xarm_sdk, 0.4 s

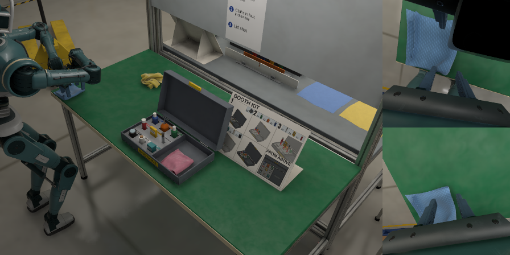R 404 19 848, -7 5 -100, 9 -99 -6, 47. L 305 8 847, 9 6 -99, 11 -99 -5, 47. Base. Camera -365 -1763 2094, 52 55 -65, 74 -68 1
right.set_servo_cartesian([403.8, 18.7, 848.5, -176.6, 3.6, 5.6])
right.set_gripper_position(364)
left.set_servo_cartesian([305.5, 8.3, 846.7, -176.9, -5.4, 6.3])
left.set_gripper_position(362)
base.move(0.0, 0.0, 0.0)

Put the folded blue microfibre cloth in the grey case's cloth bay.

right.set_servo_cartesian([404.0, 17.7, 826.5, -176.0, 3.5, 5.6])
left.set_servo_cartesian([305.3, 7.4, 824.8, -176.3, -5.0, 6.3])
base.move(0.0, -0.2, 0.0)
